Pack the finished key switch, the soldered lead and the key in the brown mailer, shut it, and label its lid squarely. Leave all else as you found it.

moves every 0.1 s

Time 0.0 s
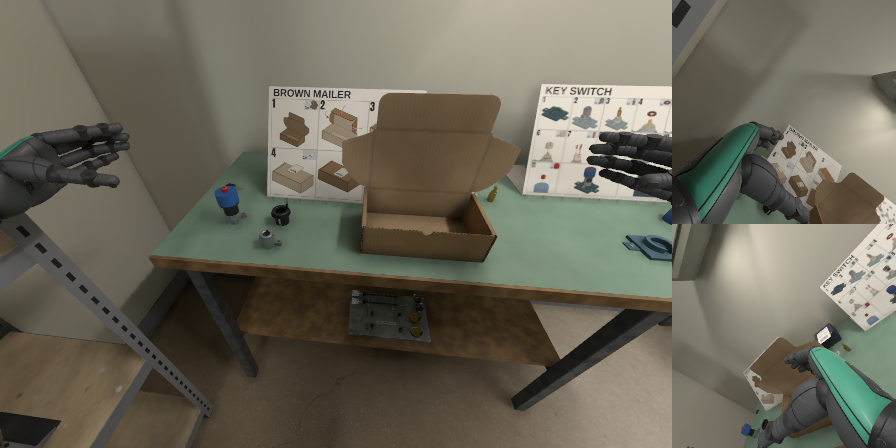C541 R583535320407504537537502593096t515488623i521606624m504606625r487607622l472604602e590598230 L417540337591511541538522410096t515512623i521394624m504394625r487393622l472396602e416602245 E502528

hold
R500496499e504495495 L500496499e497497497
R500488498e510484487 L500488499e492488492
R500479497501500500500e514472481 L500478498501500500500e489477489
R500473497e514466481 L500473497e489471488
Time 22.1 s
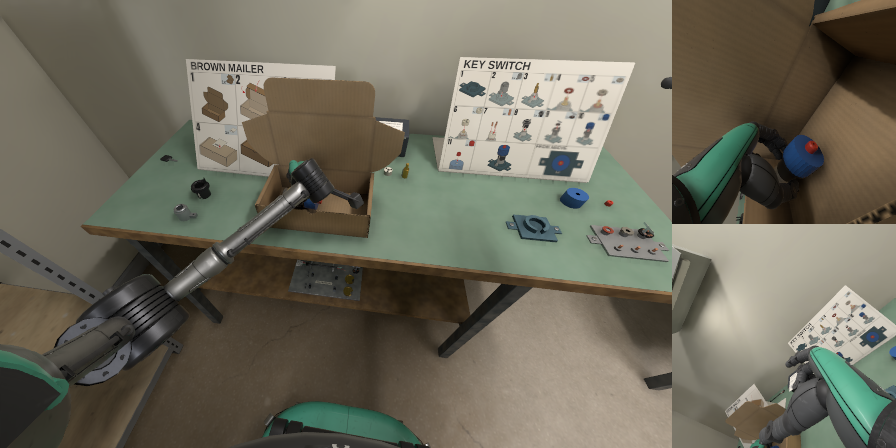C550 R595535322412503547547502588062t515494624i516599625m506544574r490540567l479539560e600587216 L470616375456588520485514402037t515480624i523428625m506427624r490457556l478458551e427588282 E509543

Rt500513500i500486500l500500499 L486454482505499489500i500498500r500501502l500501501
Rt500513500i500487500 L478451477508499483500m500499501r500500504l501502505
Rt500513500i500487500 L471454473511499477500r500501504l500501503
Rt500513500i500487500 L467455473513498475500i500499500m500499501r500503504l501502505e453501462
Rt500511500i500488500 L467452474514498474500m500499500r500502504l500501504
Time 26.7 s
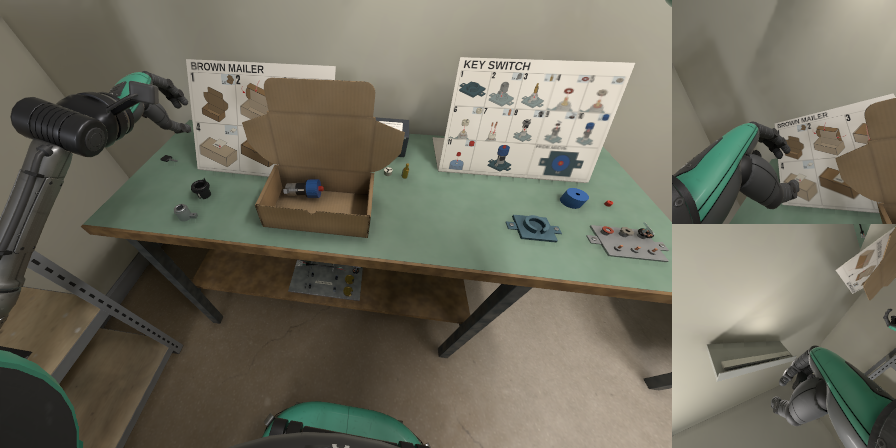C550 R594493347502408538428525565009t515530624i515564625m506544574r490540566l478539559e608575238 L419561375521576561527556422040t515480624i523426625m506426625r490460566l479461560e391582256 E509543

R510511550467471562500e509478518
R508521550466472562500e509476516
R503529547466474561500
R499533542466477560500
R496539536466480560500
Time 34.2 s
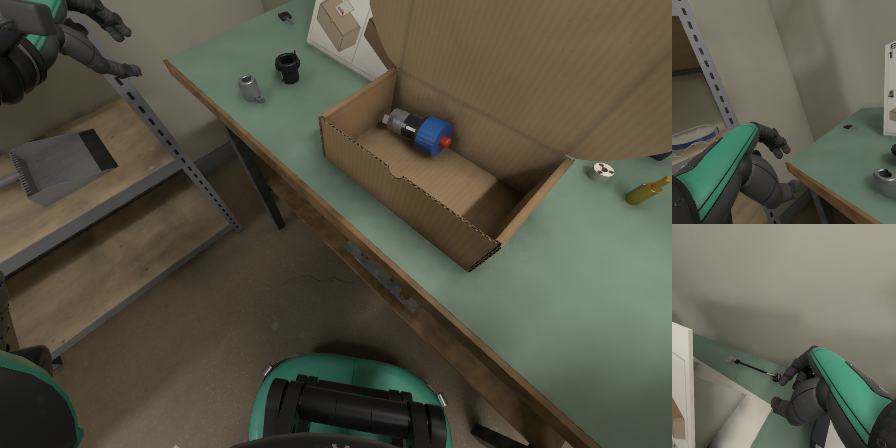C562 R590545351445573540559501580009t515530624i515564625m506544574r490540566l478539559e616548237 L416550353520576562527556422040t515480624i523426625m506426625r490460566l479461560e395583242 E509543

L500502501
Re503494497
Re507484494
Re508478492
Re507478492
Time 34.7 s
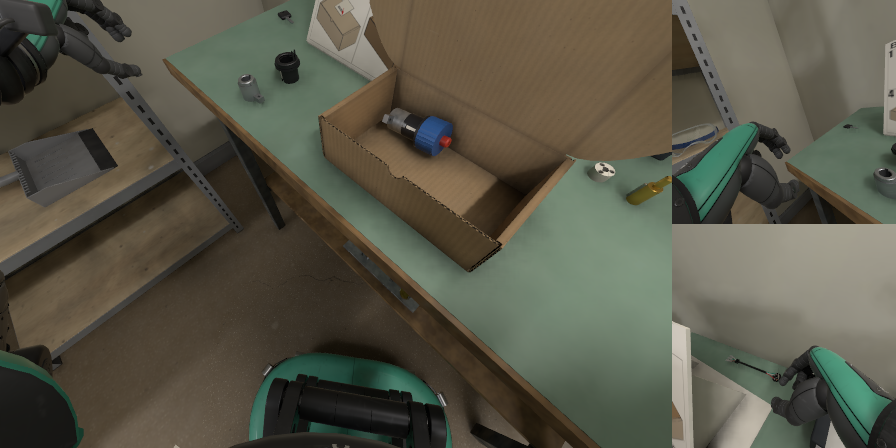C562 R590545351445573539559502580009t515530624i515564625m506544574r490540566l478539559e618543235 L416551353520576561527556422040t515480624i523426625m506426625r490460566l479461560e395583242 E509543

Re506479493
Re505481494
Re504483495
Re503484495
Re502486497
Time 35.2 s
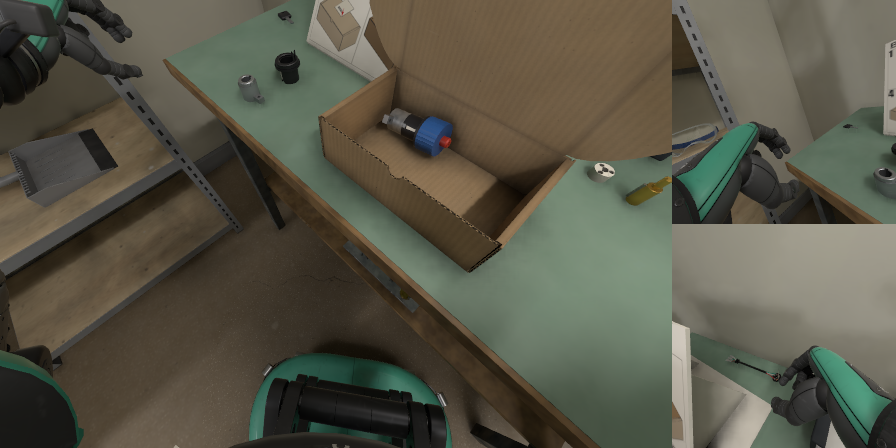C562 R590546351445573539559502580009t515530624i515564625m506544574r490540566l478539559e621534232 L416551353520576561527556422040t515480624i523426625m506426625r490460566l479461560e395583241 E509543

Re502485496
R501500500
hold
hold
hold
R499501501
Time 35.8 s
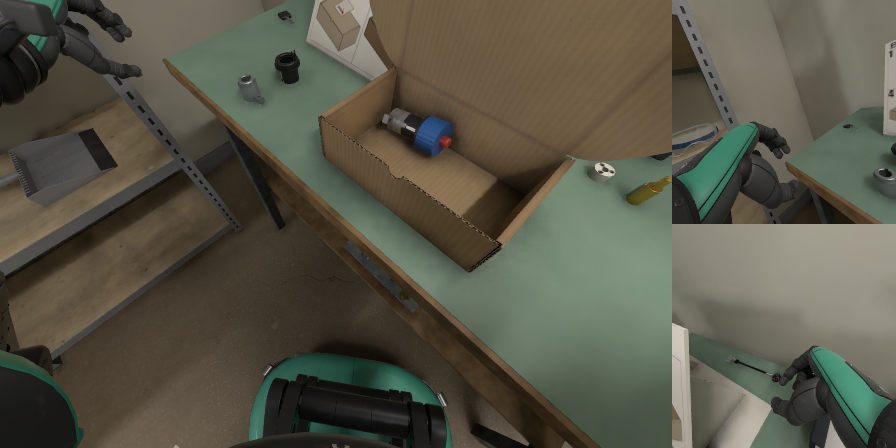C562 R590545351445573539559502580009t515530624i515564625m506544574r490540566l478539559e621530231 L416551353520576561527556422040t515480624i523426625m506426625r490460566l479461560e395583242 E509543

R497508511501500501500
R495515523502500503500e495502517
R494521531502500503500e492505524
R495521533502500503500
R495524532502500503500
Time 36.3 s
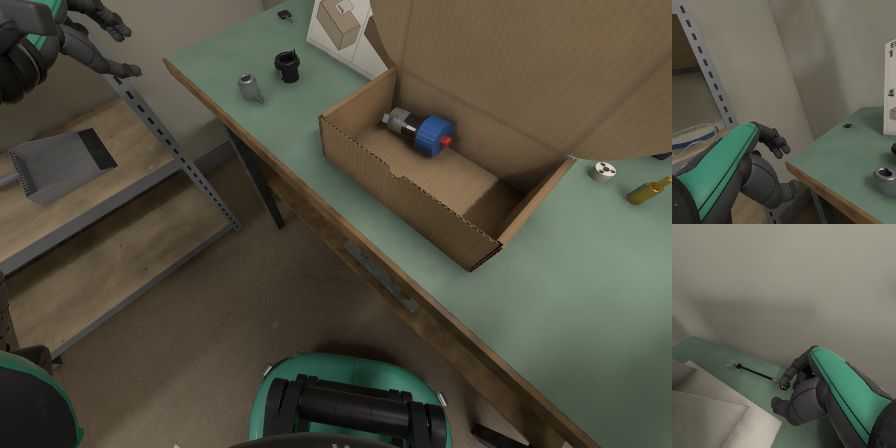C562 R588554364441570541559503581009t515530624i515564625m506544574r490540566l478539559e618532240 L416551353520576561527556422040t515480624i523426625m506426625r490460566l479461560e395583241 E509543

R496522531502500503500
R495520527502501502500
R493516523
R491514521502502500500
R491512521502502498500
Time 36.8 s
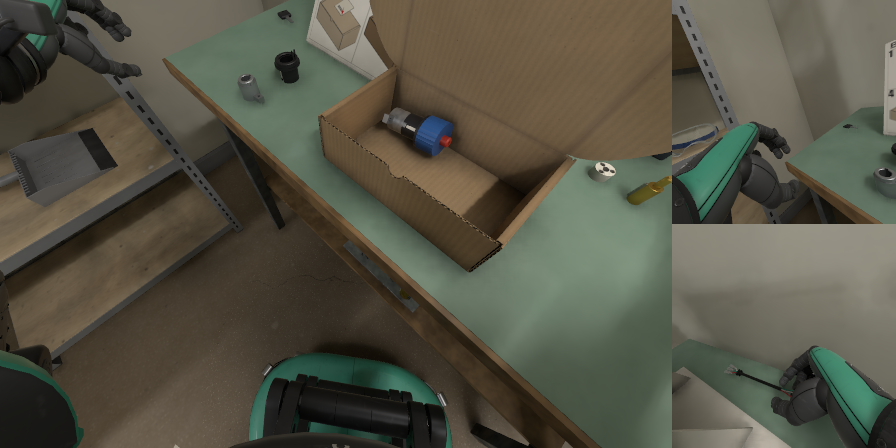C562 R584563377440567543559502580009t515530624i515564625m506544574r490540566l478539559e612536251 L416551353520576561527556422040t515480624i523426625m506426625r490460566l479461560e395583242 E509543

R490511520502503497500
R489510520502503496500
R487510520502503496500
R487510520502503495500
R487510520502503495500
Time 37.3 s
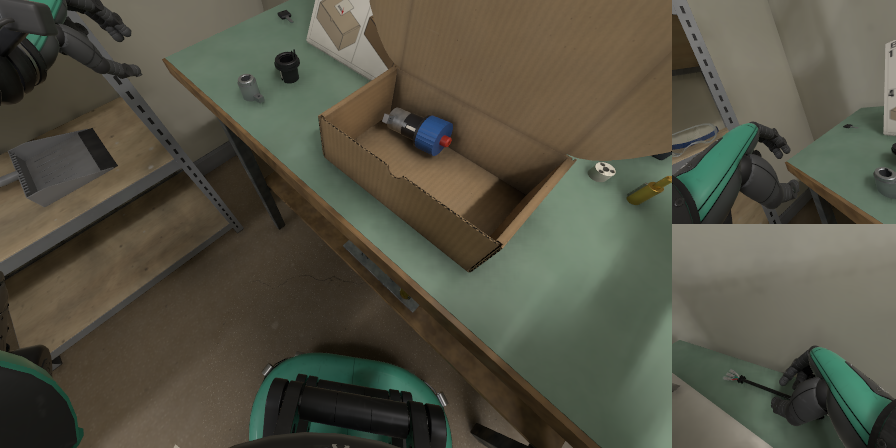C562 R579568388447570548563495578009t515530624i515564625m506544574r490540566l478539559e605539261 L416551353520576561527556422040t515480624i523426625m506426625r490460566l479461560e395583241 E509543

R486509520502503495500e482500518
R486508518502503495500
R488505516502503495500
R493504509501503496500
hold
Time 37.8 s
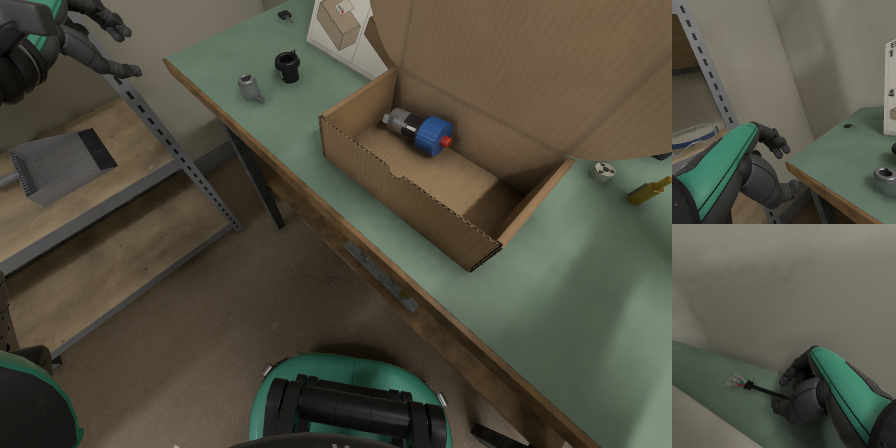C562 R574572395454573552566488574009t515530624i515564625m506544574r490540566l478539559e597539268 L416551353520576561527556421040t515480624i523426625m506426625r490460566l479461560e395583241 E509543

R500500500
hold
hold
R500502500
R500504499
R499506499
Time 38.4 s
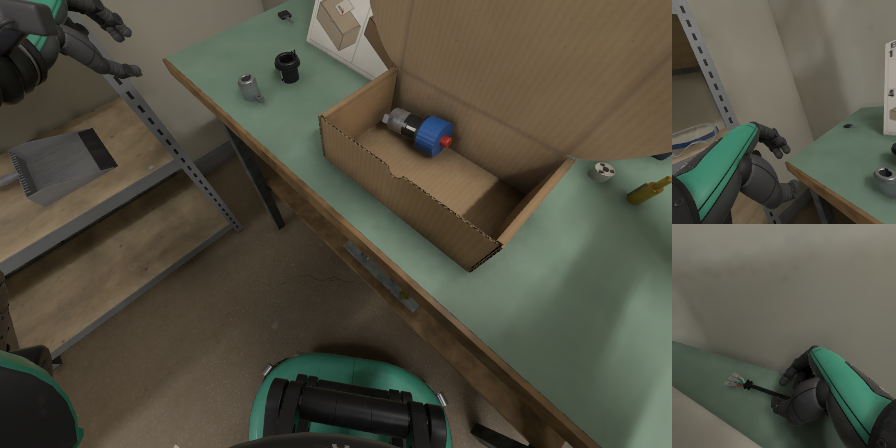C562 R574573396455573552566488574009t515530624i515564625m506544574r490540566l478539559e596540269 L416551353520576561527556422040t515480624i523426625m506426625r490460566l479461560e395583241 E509543

R499506499
R499506500
R500505500
R500505500
R500499500
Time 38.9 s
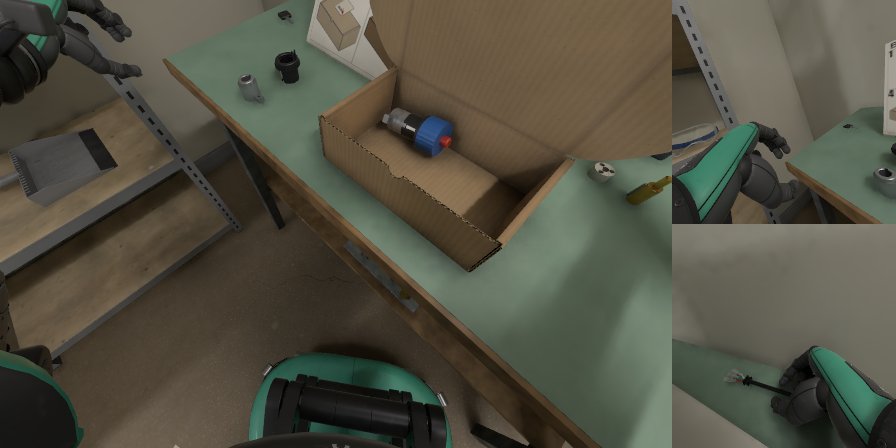C562 R574575396454572552566488574008t516530624i515564625m506544574r490540566l478539559e596541269 L416551353520576561527556422040t515480624i523426625m506426625r490460566l479461560e395583242 E509543

Rt498499500
hold
hold
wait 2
R500501499t500505500i500496500
R500502499
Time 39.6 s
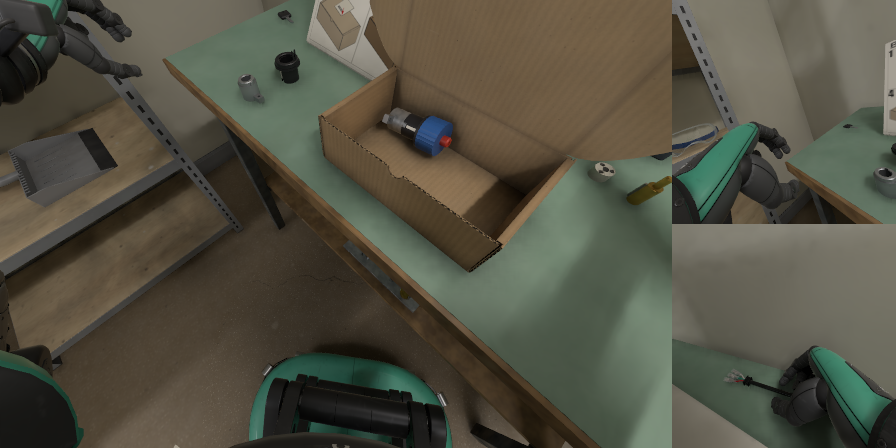C562 R573575395455572552566488574008t515530624i515563625m506544574r490540566l478539559e596541269 L416551353520576561527556422040t515480624i523426625m506426625r490460566l479461560e395583241 E509543

Rt500505500i500495500
Rt499505500i500495500
Rt499504500i501495500
Rt499505500i501495500
Rt499505500i501495500
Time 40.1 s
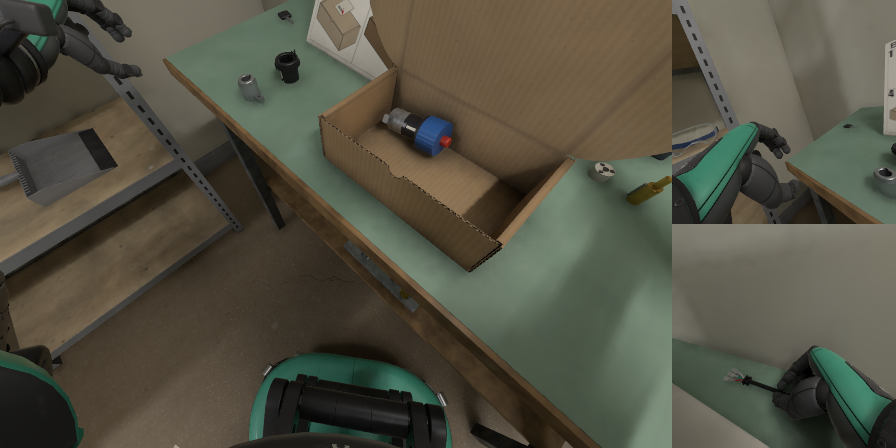C562 R573575395455572552566488574000t516537625i516555626m506544574r490540566l478539559e596541268 L416551353520576561527556422040t515480624i523426625m506426625r490460566l479461560e395583242 E509543

Rt499505500i501495500
Rt499503499i500497499
Rt500507497i501493497m500500498r500500498l501500499
Rt500511495i502490495m500500497r500500497l501500497
Rt500512495i502489495m500500497
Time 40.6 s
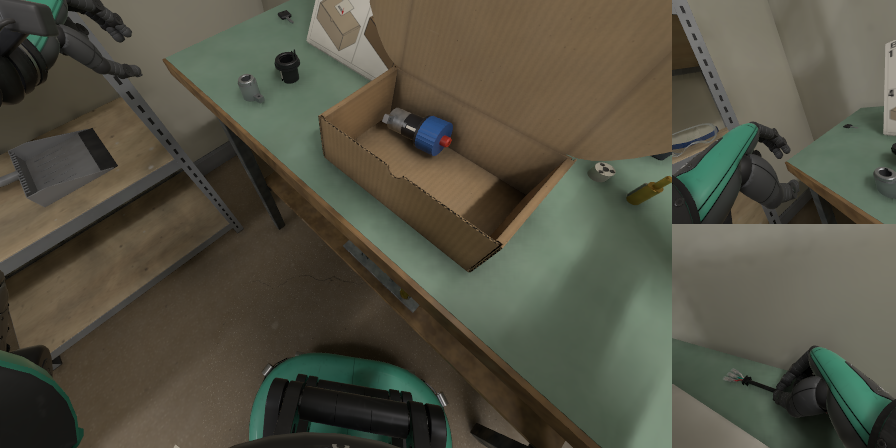C562 R574575395455572552566488574000t517540624i517553625m506544572r490540565l479539558e596541268 L416551353520576561527556422040t515480624i523426625m506426625r490460566l479461560e395583241 E509543

Rt500506498i501494498
R501501500499500500500t499500501i499501501m500500501r500500501l500500501
R501502501498500501500t499495501i499506501m500500503r500500502l500500502
R501502501497500502500t499492501i498510501
R500502501496500502500t499491500i498512500l500500502
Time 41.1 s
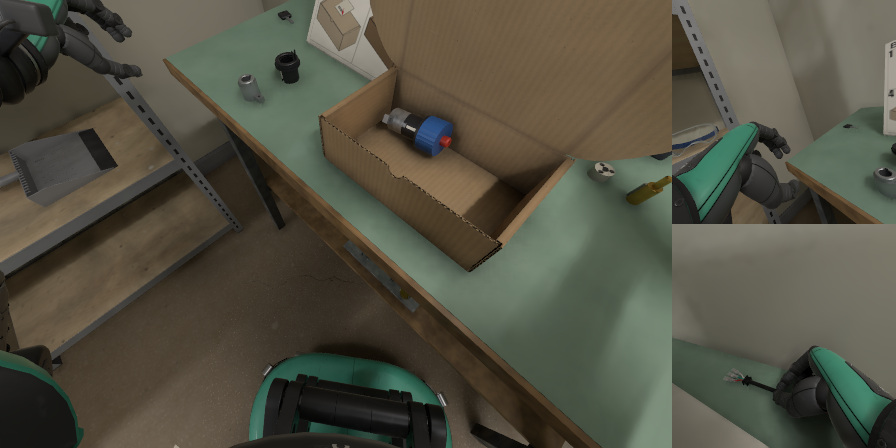C562 R574576395453573550566491575000t517538625i517555625m506544574r490540565l479539558e596541269 L416551353520576561527556422040t515480624i523426625m506426625r490460566l479461560e395583242 E509543

R500500501496500502500t498493500i498510500r500500501
R499500500496500502500t497493500i499503500
Rt497494500i500500501
Ri500498500
hold
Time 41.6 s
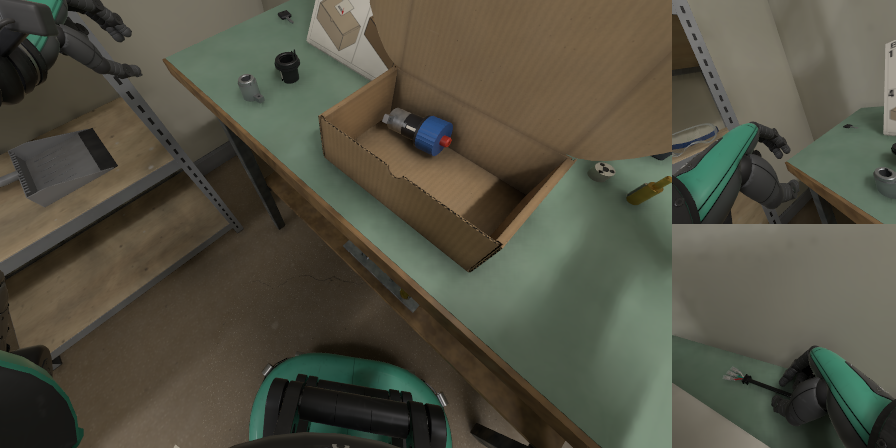C562 R573576395452574547566496575007t516531624i515562625m506544574r490540566l478539560e594540270 L416551353520576561527556422040t515480624i523426625m506426625r490460566l479461560e395583242 E509543

hold
Rt497498501
R500501500
R500502500
Rt497499501
R500503500
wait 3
R500504500497502502500
R500505501494503504500t496499500
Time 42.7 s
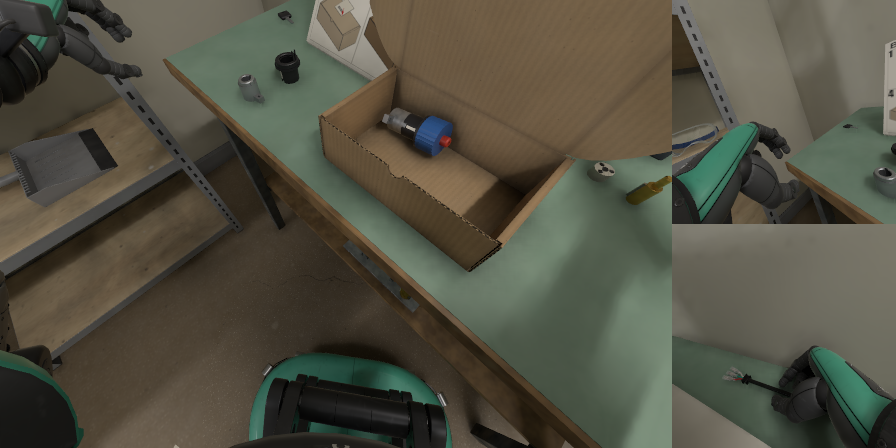C562 R574576395451574546567499574005t516532625i515561625m506544574r490540566l478539560e594540271 L416551353520576561527556422040t515480624i523426625m506426625r490460566l479461560e395583242 E509543

R500505501493504505500
R500505501494504505500
R500505500496503503500
hold
hold
Rt500503500i500499501
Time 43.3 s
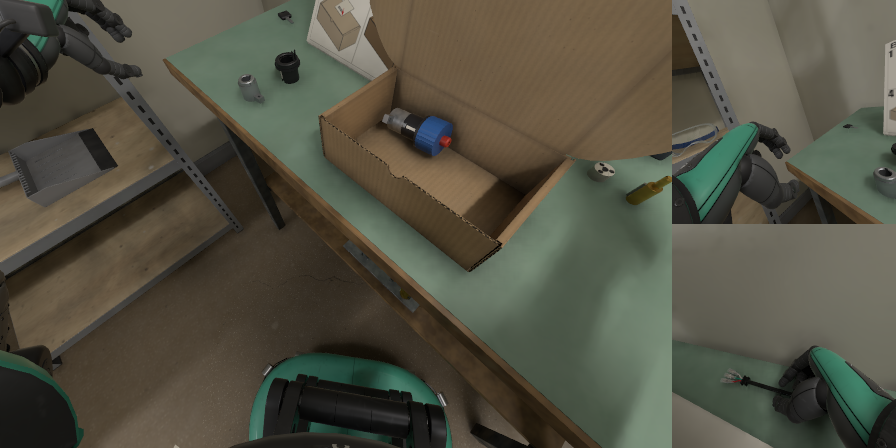C562 R574576396448574543570508571005t514532625i516561625m506544574r490540566l478539560e592539272 L416551353521576561527556422040t515480624i523426625m506426625r490460566l479461560e395583242 E509543

R499504500t501506500i500497501
Ri500496500
R499504500t501506500i500494500
Rt500506500i500493500
R499503500t500505500i500494500
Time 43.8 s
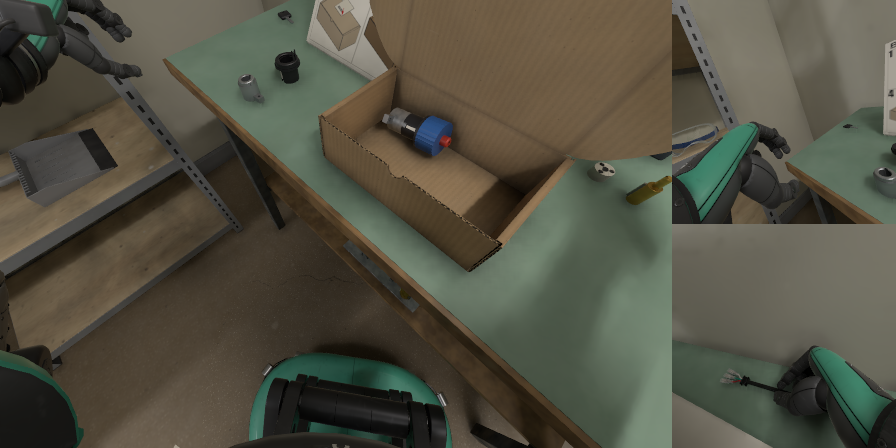C562 R574575396449574543570508571000t515539625i516557627m506544574r490540566l478539560e592539272 L416551353521576561527556422040t515480624i523426625m506426625r490460566l479461560e395583242 E509543

Rt501505498i501495498
Rt501510496i502489495m500500498r500500498l501500498
Rt502516494i503484493m500500497r500500497
Rt501517493i502484493m500500497l501500497
Rm500500497r500500497l501500497
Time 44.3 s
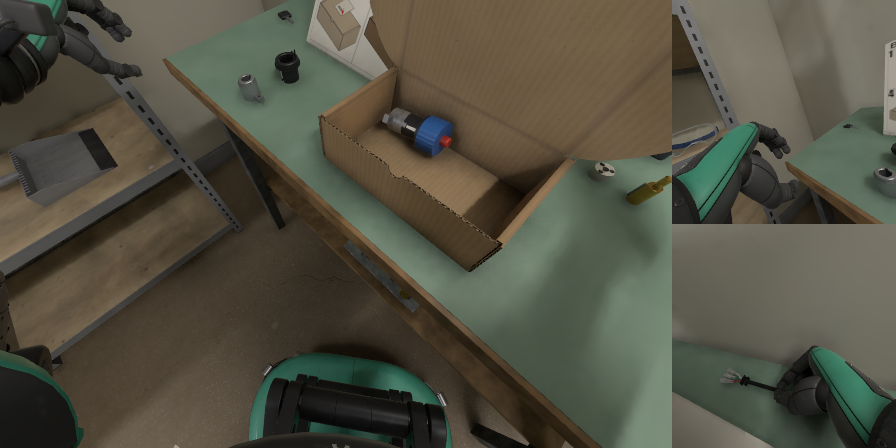C562 R573576396448574543570508571000t516541624i516555626m506544571r490540563l479539557e592539272 L416551353520576561527556422040t515480624i523426625m506426625r490460566l479461560e395583242 E509543

Rm500500497r500500497
Rt501515494m500500497r500500497l500500498
Rm500500497r500500497l500500498
hold
Rm500500497r500501497l500501498
R501499499
R501496499
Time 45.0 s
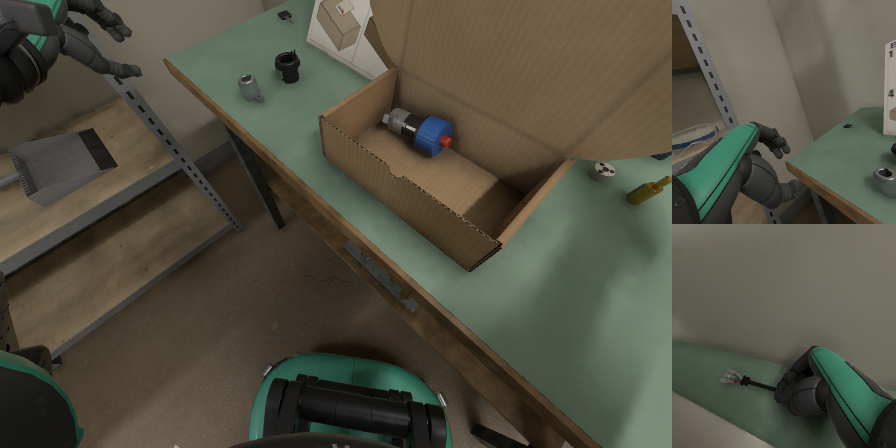C562 R573576395448574543570508571000t515541624i516555625m506544566r490541558l479540553e592539272 L416551353520576561527556422040t515480624i523426625m506426625r490460566l479461560e395583242 E509543

R501493499m500500497r500501499l500501499
R501493499t501510496i502490496m500501498
Rt500508497i501492497r499501499l500501499
Rt501509496i502491496r499501499l500501499
R500499500t501512496i502489496
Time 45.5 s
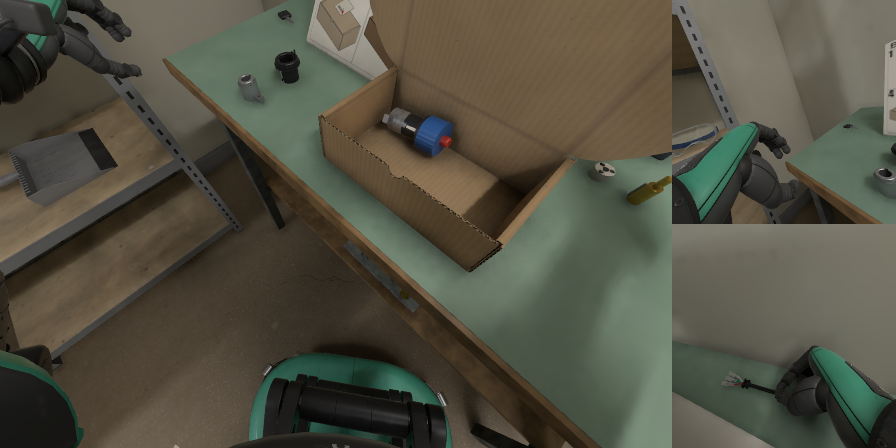C562 R574573395448574543570508571000t515543623i517553625m506545563r490542556l478542551e592538272 L416551353520576561527556422040t515480624i523426625m506426625r490460566l479461560e395583241 E509543

Rt502513495i503487495r500501499
Ri502487495
Rt501507497i501492496m500500502r500500502l500499501
Rt500497500i499500499m500500506r500498506l501499502
Rt500490501i499508501m500499509l501498507
Rt500490501i498508501m500499505r500499507l501499505
Rm500499505l500499503
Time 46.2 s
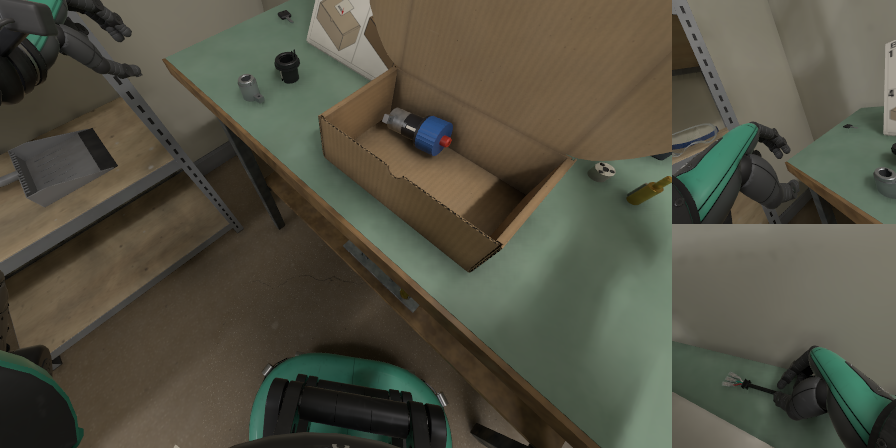C562 R574573395448574543570508571001t515536624i517559625m506544571r490540562l479540557e592538272 L416551353520576561527556422040t515480624i523426625m506426625r490460566l479461560e395583241 E509543

Rm500500502r500499503l500500502
Rm500500502r500500502
Rm500500501l500500502
R500501500
R499503500501500499500
R499504500502500498500
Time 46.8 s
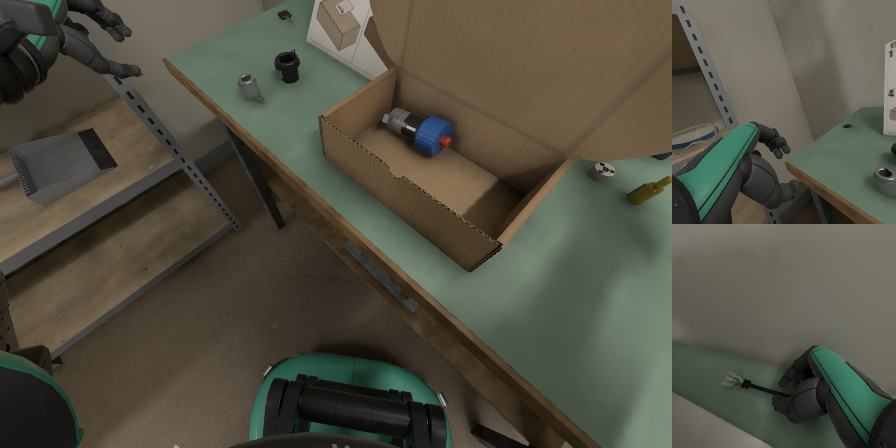C562 R574573395449574543570508571005t515532624i515561626m506544574r490540566l478540559e592538272 L416551353520576561527556422040t515480624i523426625m506426625r490460566l479461560e395583241 E509543

R500504500502500498500
R500504500502500499500
hold
hold
hold
R500500499
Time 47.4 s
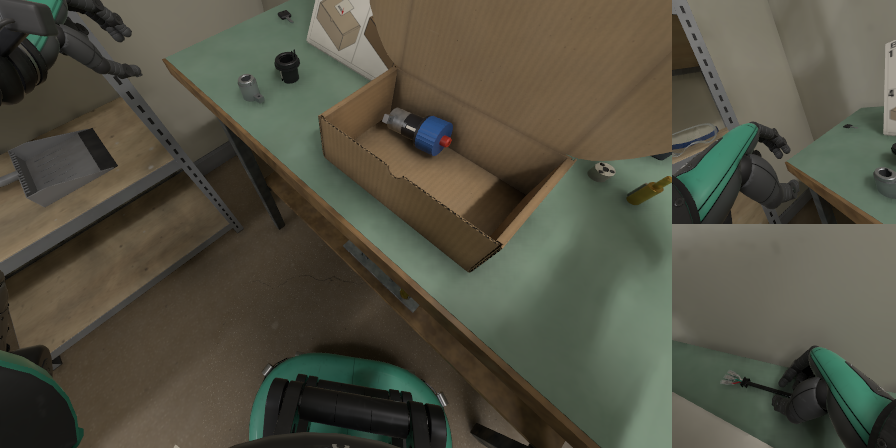C562 R573575395450574545570504571005t515532624i515561626m506544574r490540566l478540559e593539271 L416551353520576561527556422040t515480624i523426625m506426625r490460566l479461560e395583241 E509543

Rt500503500i500498500
Rt500505500i501495500
Rt500505500
Rt500505500i501495500
Rt500505500i500495500
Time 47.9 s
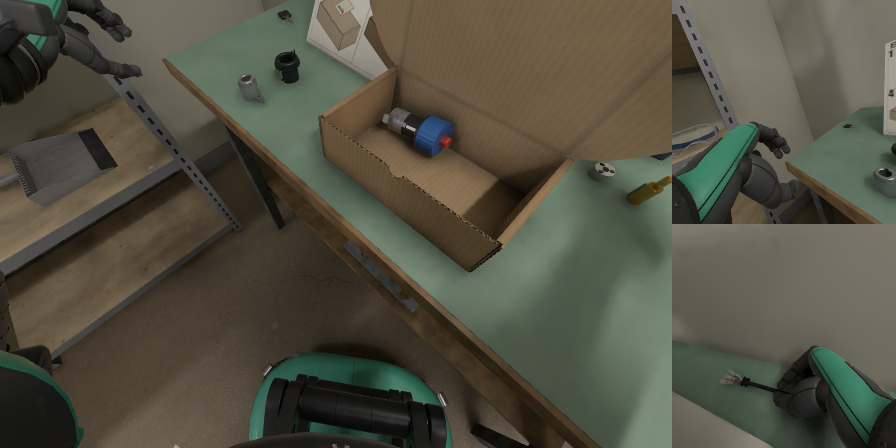C562 R573575395450574545570504571000t515538625i516556626m506544574r490540566l478540559e593540271 L416551353520576561527556422040t515480624i523426625m506426625r490460566l479461560e395583241 E509543

Rt500505500i500495500
Rt500502499i500497499
R500500500t500506497i501493497m500500499r500500498l501500499
Ri501493497m500500497r500500497l501500497
Rt500510497i501494498
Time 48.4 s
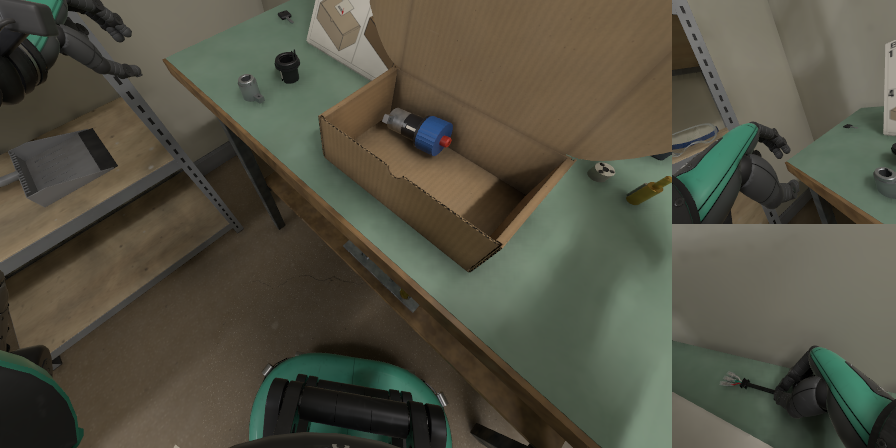C562 R574575395450574545570504571000t515540624i517548625m506544572r490540564l479540557e593539271 L416551353520576561527556422040t515480624i523426625m506426625r490460566l479461560e395583242 E509543

Rt500510498i501495498m500500497r500500497
Rm500500497r500500497l500500498
Rt501511497i501494498m500500497l500500498
Rt501512497i501493498m500500497r500501498l500501498
R500502501r500501498
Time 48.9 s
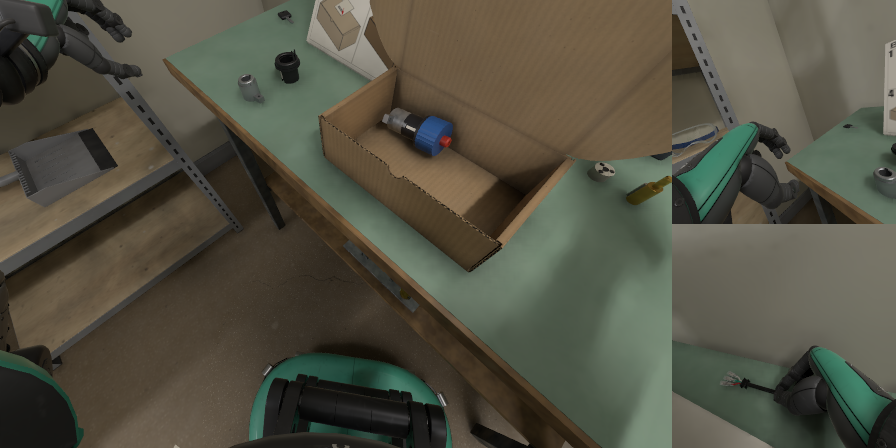C562 R574575395450574545570504571000t515540625i517550625m506544567r490541560l478540554e593539271 L416551353520576561527556422040t515480624i523426625m506426625r490460566l479461560e395583242 E509543

R501503501
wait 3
R501502500
hold
hold
R504502498499500499500
R508502492498500497500
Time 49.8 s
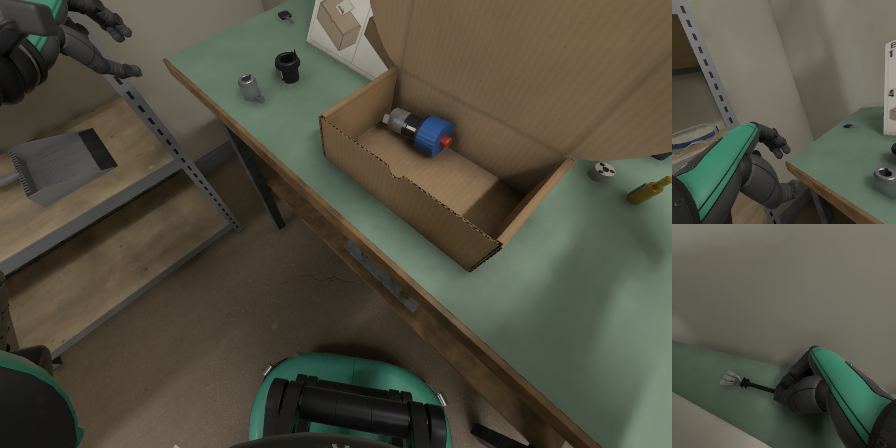C562 R574575395450574545570504571000t515541625i517551626m506544567r490541560l478541554e593539271 L416551353521576561527556422040t515480624i523426625m506426625r490460566l479461560e395583242 E509543

R513502488497500496500
R515501485496500497500
R515501485496500497500
R514501486496500497500
R514501486497499496500
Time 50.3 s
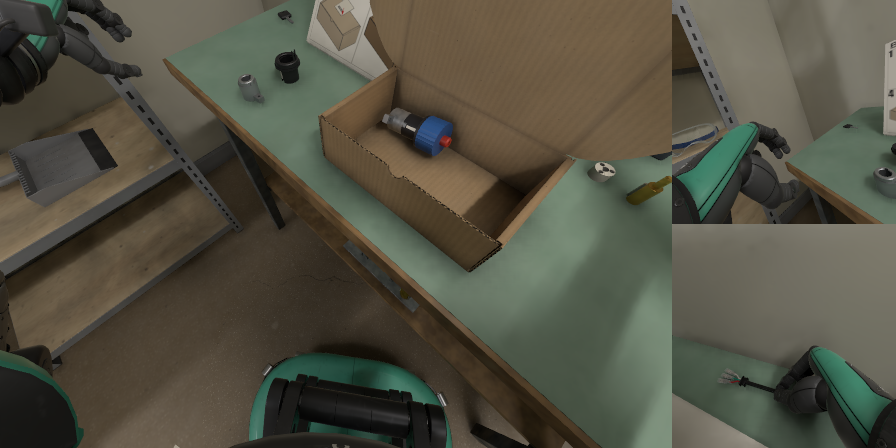C562 R581575388455580540571504571000t515541625i517551626m506544567r490541560l478541554e599538267 L416551353521576561527556422040t515480624i523426625m506426625r490460566l479461560e395583242 E509543

R514500485496499496500
R514500485496500497500
R513500486496500497500
R513500486497500497500
R513499486497499497500
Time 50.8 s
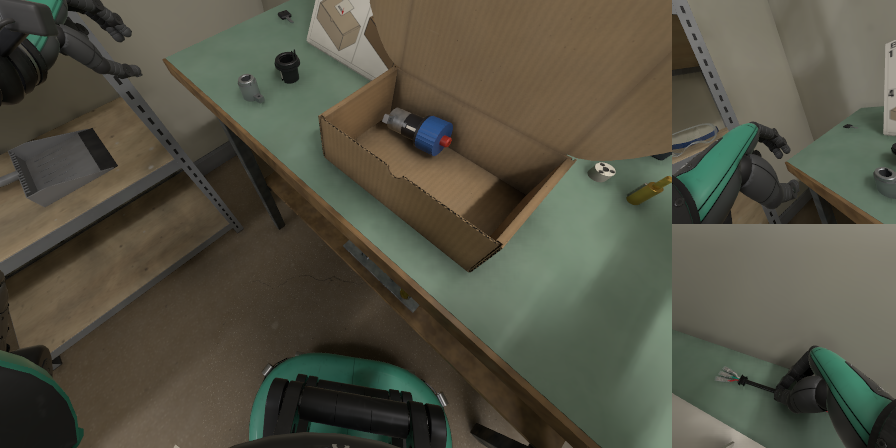C562 R588574380460584536571504571000t515541625i517551626m506544567r490541560l478541554e604537262 L416551353521576561527556422040t515480624i523426625m506426625r490460566l479461560e395583241 E509543

R511499489497500497500
hold
hold
hold
R502493497503500505500m500500501r500500501l500500501
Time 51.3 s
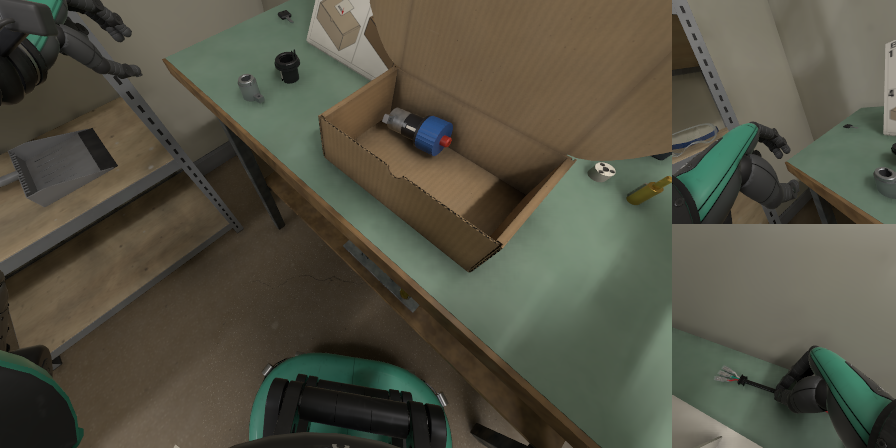C562 R590574378461586534571504571000t515541625i517551626m506544567r490541560l478541554e606537260 L416551353520576561527556422040t515480624i523426625m506426625r490460566l479461560e395583241 E509543

R504486492506500510500m500500502r500500502l500499502
R503481485508499510500t501508498i501493498m500500503r500500503
R499478479508498507500t501508497m500500503l501499502
R495479476507498504500t501509497i501492497
R494480476506498501500r500500501
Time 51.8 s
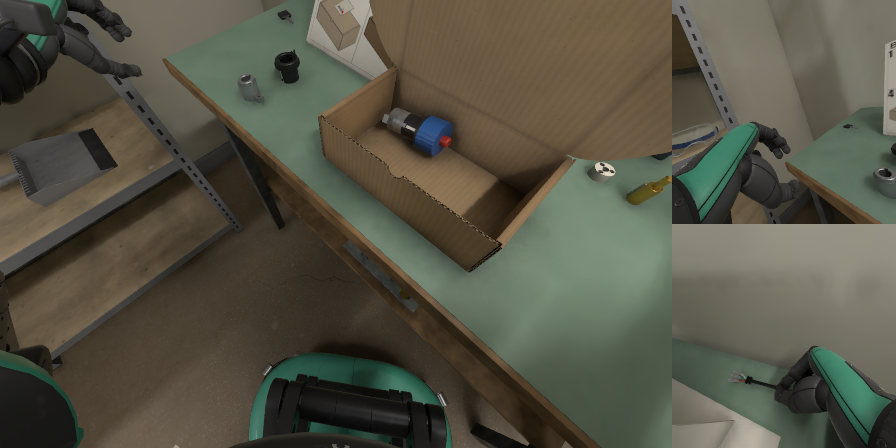C562 R589564369450575544569503573000t514541625i517551625m506544571r490541563l479539557e614537248 L416551353521576561527556422040t515480624i523426625m506426625r490460566l479461560e395583242 E509543

R494485480505498500500t501507498i501495498m500500501l500500501
R496488485503498500500t501503499i500501500m500500502r500499502l500500502
R497494492i500501500m500500502
Rt501503499m500500502r500500502
Rl500500501
Ri500501500m500500501
